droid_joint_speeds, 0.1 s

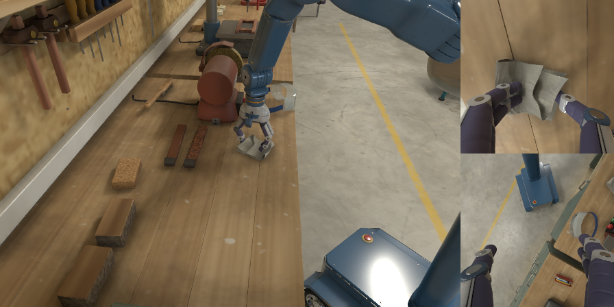R joints 127 -13 38 10 -102 -66, 621 -93 1230, -25 0 -97, 23 97 -6, 126, tips 0 -75 146, 12 74 147, -12 74 147. L joints 123 40 99 -51 -25 -136, 477 420 874, 0 0 -100, 85 52 0, 48, tips 0 33 146, 12 -32 147, -12 -32 147. Torso joints 822. Camera -186 1029 1491, 64 -49 -59, -61 -79 0

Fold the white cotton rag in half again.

[-0.01, 0.01, 0.00, 0.00, 0.00, 0.00, 0.00, 0.000, 0.000, 0.000, 0.000, 0.000, 0.000, 0.000, 0.000, 0.000, -0.04, -0.04, -0.09, 0.18, -0.02, -0.15, 0.61, 0.000, 0.000, 0.000, 0.000, 0.000, 0.000, 0.000, 0.000, 0.000, 0.000]
